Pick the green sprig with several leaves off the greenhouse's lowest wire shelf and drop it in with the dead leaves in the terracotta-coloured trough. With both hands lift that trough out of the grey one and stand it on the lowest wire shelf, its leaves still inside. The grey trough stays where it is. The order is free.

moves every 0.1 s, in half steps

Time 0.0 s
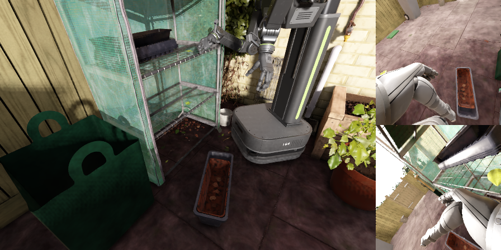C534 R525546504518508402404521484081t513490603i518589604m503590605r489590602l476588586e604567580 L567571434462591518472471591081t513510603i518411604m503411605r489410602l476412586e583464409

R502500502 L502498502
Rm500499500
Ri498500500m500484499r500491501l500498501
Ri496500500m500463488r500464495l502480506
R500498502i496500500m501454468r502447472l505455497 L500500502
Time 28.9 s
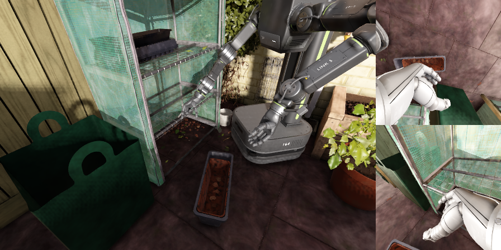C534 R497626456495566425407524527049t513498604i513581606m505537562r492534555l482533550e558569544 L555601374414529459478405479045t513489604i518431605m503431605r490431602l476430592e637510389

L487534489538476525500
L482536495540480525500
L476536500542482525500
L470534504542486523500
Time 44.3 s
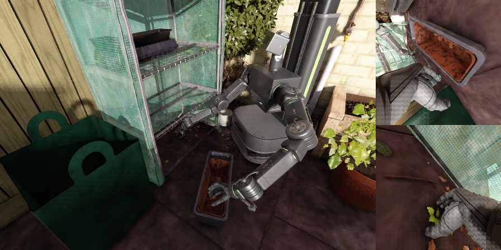C534 R472735551506599509418499558057t513505605i518574605m503574605r489575602l477576591e555660555 L522680366422559480496463407045t513490604i518431605m503431605r490431602l476430592e608612391

hold
R502498500
hold
hold
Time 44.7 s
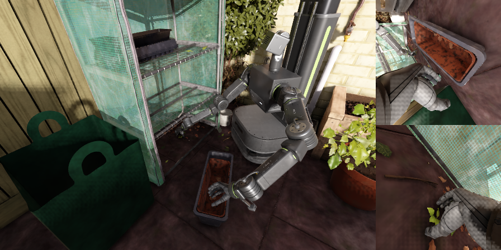C534 R472735551505599509418499558057t513505605i517574605m503574605r489575602l477576591e555660555 L522680366422559480496463407045t513490604i518431605m503431605r490431602l476430592e608612391

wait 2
Ri500501500
Rt500505500i500496500m500495500r500495500l500495500
hold
Ri500496500m500495500r500495500l500495500
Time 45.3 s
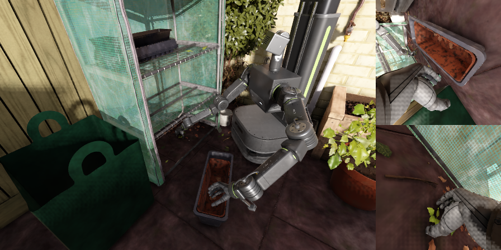C534 R472735551506599509418500558051t513508605i518572605m503571605r489571602l477572592e555660555 L522680366422559480496463407045t513490604i518431605m503431605r490431602l476430592e608612391

Rt500504500i500495500m500495500r500495500l500495500
Rt500504500m500495500r500495500l500494500
Rt500504500i500495500m500495500r500495500l500495500
Rt500504500i500495500m500495500r500495500l500495500
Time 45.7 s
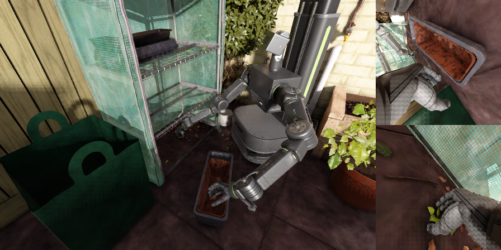C534 R472735551506599509418500558041t513512605i517568605m503565606r489565602l477565592e555660555 L522680366422559480496463407045t513490604i518431605m503431605r490431602l476430592e608612391

Rt500504500i500495500m500495500r500495500l500494500
Rt500504500i500495500m500494500r500495500l500495500
Rt500501500i500499500m500499500r500496500
Rt500505499i500498499m500499499
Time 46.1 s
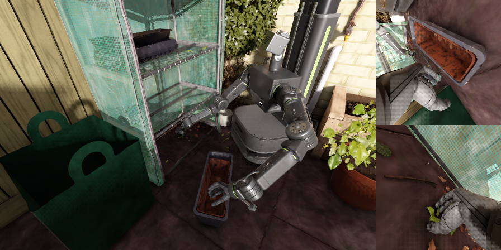C534 R472735551506599509418500558037t513513605i517565606m503561606r489559602l477559592e555660555 L522680366422559480496463407045t513490604i518431605m503431605r490431602l476430592e608612391

Rt500507499i500497499
Rt500507499m500497499r500499500l500499500
Ri500497500
hold
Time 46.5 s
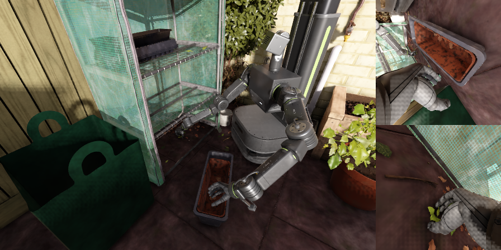C534 R472735551506599509418500558035t513515604i518564605m503561605r489557602l477559592e555660555 L522680366422559480496463407045t513490604i518431605m503431605r490431602l476430592e608612391

hold
hold
hold
hold
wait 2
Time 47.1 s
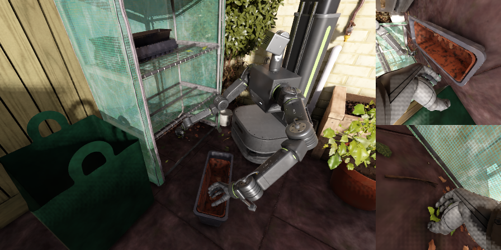C534 R472735551506599509418500558035t512515604i518564605m503561605r489557602l477558592e555660555 L522680366422559480496463407045t513490604i518431605m503431605r490431602l476430592e608612391

hold
hold
hold
hold
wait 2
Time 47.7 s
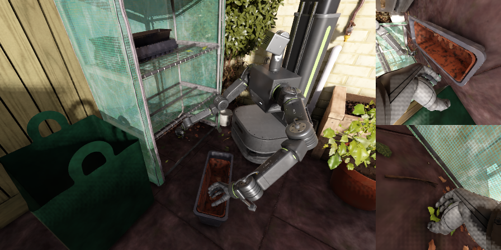C534 R472735551506599509418500558035t512515604i518564605m503561605r489557602l477558592e555660555 L522680366422559480496463407045t513490604i518431605m503431605r490431602l476430592e608612391

hold
R502498502
R502496502
R502492502
